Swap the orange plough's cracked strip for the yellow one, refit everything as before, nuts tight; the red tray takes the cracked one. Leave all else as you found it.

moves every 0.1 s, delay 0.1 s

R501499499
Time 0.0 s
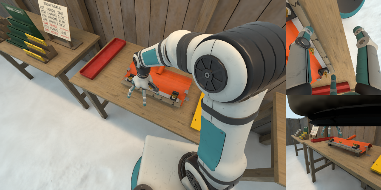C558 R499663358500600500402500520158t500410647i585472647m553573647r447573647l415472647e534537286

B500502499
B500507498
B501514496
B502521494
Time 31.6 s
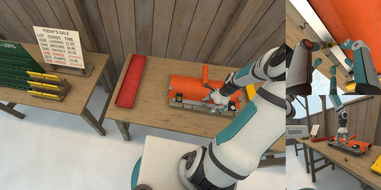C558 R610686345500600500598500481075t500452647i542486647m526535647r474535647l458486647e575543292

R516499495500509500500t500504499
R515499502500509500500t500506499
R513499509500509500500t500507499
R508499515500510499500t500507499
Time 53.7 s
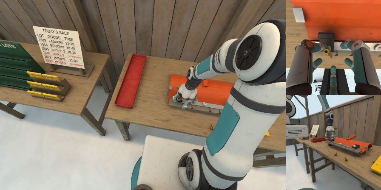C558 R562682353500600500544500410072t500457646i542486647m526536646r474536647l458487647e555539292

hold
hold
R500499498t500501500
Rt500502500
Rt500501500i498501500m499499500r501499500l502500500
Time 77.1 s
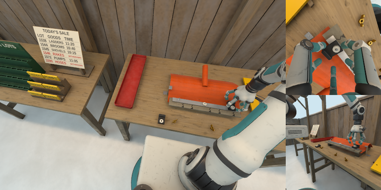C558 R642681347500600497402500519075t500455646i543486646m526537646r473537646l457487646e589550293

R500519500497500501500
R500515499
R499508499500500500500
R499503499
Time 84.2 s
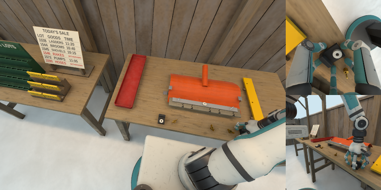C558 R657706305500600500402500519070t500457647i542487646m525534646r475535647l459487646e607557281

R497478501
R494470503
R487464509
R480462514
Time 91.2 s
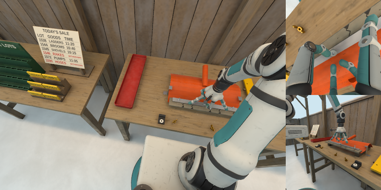C558 R601684351500600500519500598034t500475633i608465634m514520632r486520633l389464630e571542293

R501516499
R500519498
R500515498
R500508499
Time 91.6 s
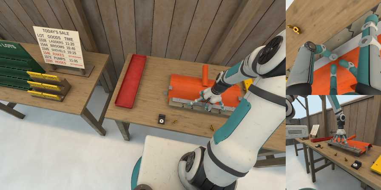C558 R601691351500600500519500598034t500475633i608465634m514520632r486520633l389464630e573545297

hold
R500500499
Rt500502499i505498495m499499500r501499500
Rt500505500m497496500r503496500
Rt500505500
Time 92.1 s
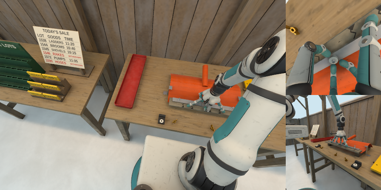C558 R601693350500600500519500598031t500477632i609465633m514519632r486519632l389464630e574547299

Rt500505500m497496500r503496500
Rt500505500m497496500r503496500
Rt500500499m497496500r503496500
Rt500499499m499498500r503496500
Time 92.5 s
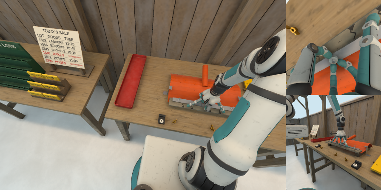C558 R601693350500600500519500598022t500481633i609464632m511515633r489515633l389464630e574547299

Rt500502498i503499497m499499499r500499499l499500499
Rt500506496i501500499m498498497r501498497l501501501
Rt500509495i497501502m497496496r502497496l505502504
Ri495502504r503496496l507502506
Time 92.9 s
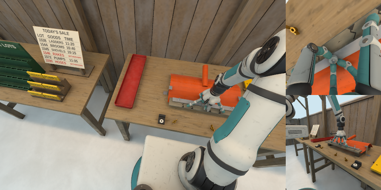C558 R601693350500600500519500598020t500482632i609465633m510514632r490514632l390465632e574547299

R500497499t500506497i495502504l506502505
R500495499i497501502l504501503
R500491499i499500501l503501502
R500488499
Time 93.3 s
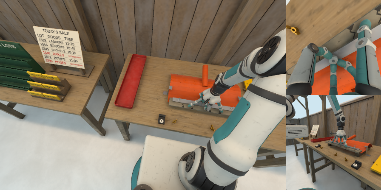C558 R601691350500600500519500598019t500482632i599468641m510514632r490514632l399467639e573546298

R501488499i501499499l502501501
R501491499l503501502
R500495499l504501502
Ri502500499l505501503
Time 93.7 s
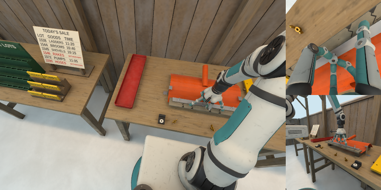C558 R601688350500600500519500598019t500482632i597468642m510514632r490514632l401468640e572544296

hold
Rl504501502
hold
hold
R501499499m497495496l502501501
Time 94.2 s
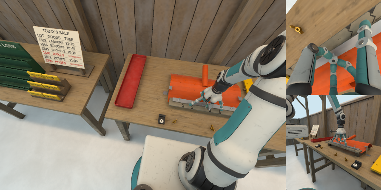C558 R601687350500600500519500598019t500482632i599468640m510514632r490514632l407470644e572544295

hold
hold
hold
R499498493l502501501
R497497484
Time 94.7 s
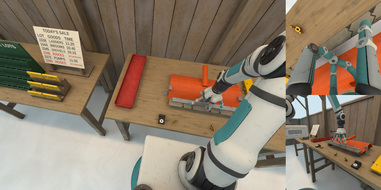C558 R601687350500600500519500598019t500482632i600468640m510514632r490514632l409470644e572544295

R494500469
R492505456
R491512450
R490520450
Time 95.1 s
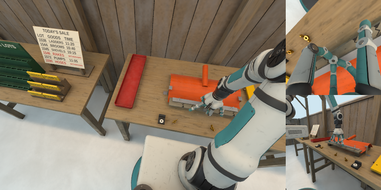C558 R599688338500600500519500598019t500482632i600468640m510514632r490514632l410471645e571540289

R492528458
R494533469
R497534482
R499531493
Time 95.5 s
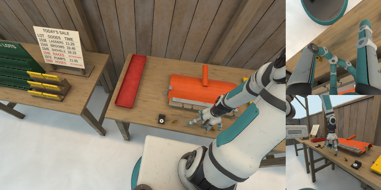C558 R595700320500600500519500598019t500482632i600468640m510514632r490514632l410471645e575542290

R499521498
R500511499t500504498m498496498r502497498
R500508499t500501499m499499499r501499499
Rt500499500m500501500r500501500
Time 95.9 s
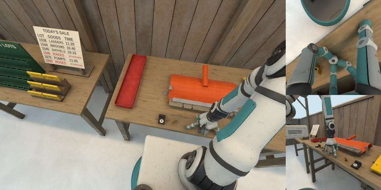C558 R595709319502600499519500598019t500482632i601467639m510514632r490514632l408470644e580548298

hold
Rm501501500r499501500
Rt500499500
Rt500497500i497500502m502502500r498503500
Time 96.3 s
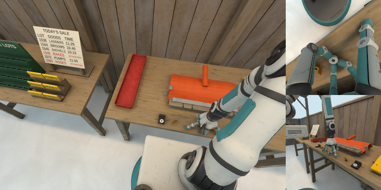C558 R595709319502600498519501598022t500481633i602468639m511516632r489516632l408469644e580548298

Rt500492500i501498499m504506500r496505500l494500497
Ri507496494l487498493
Rt500496500r497504501l488498493
R499504499502500502500l488496491
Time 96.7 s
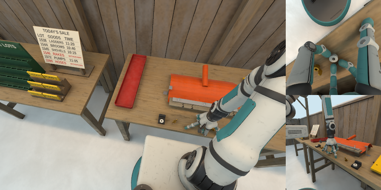C558 R595709319502600498519501598033t500474633i604466637m514520632r486519632l402468641e580548298

Ri509497491l486495487
Rl487495487
Ri505498494l493497493
Ri502500498r499501500l501500501
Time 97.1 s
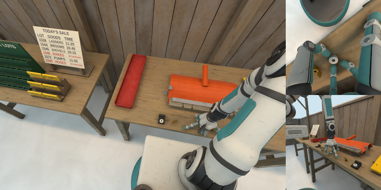C558 R595710318500600500519500598036t500474632i612463630m515521632r485521632l385463627e581549298

Ri501500499
Rl502501502
R500499499t500499501m501500501
R500495499r499500501l501500501
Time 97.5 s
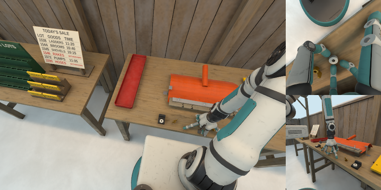C558 R595710318500600500519500598036t500474632i612464630m515521632r485521632l386463628e581549298

R500489500r500500501
R500478502
R501468504
R502460508
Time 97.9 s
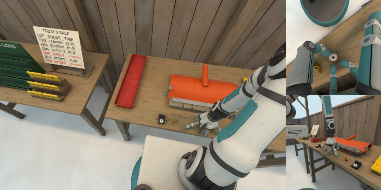C558 R595703319500600500519500598038t500473633i612464630m516522633r484522633l387463629e576543291

R503455512
R503455514
R503458514
R503468510
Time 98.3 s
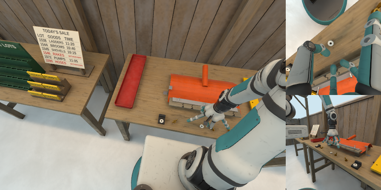C558 R596686324500600500519500598038t500473633i612464630m516522633r484522633l387463629e568536281

R502480506
R501491503
hold
hold
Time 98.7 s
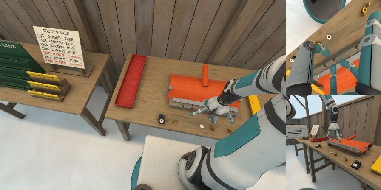C558 R596677327500600500519500598038t500473633i612464630m516522633r484522633l387463629e564533275

hold
R500499499
Rt500498502m501502502r499502502
Rt500485511m509513511r491513511
Rt500467515m523531516r477531516
Rt500451512m532544512r468544512
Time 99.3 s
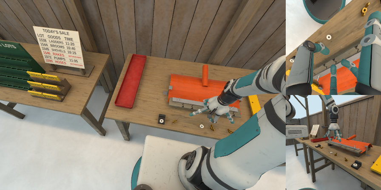C558 R596677327500600500519500598053t500465640i612464630m520528639r480528639l387463629e564533275

Rt500454504m529540503r471540503
Rt500469499
Rt500484497
hold
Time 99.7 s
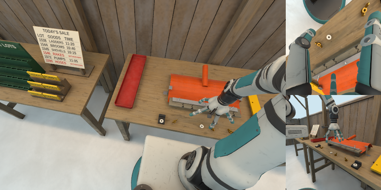C558 R596677327500600500519500598158t500414648i612464630m551571647r449571647l387463629e564533275

Rt500497499
R501500500t500508500i501500499m498497500r502497500
R501500502t500512500m496494500r504494500
R502501505501500500500t500513500m494492500r506492500
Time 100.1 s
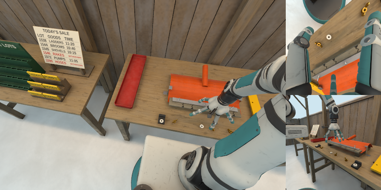C558 R597677328500600500519500598154t500418647i611464631m551569647r450570647l387463629e564533275

R502501508t500509500m494491500r506491500
R503502510502500499500t500506500m494491500r506491500
R503502511t500504500m493491500r506491500
R502502512502500500500t500504500m493491500r507491500
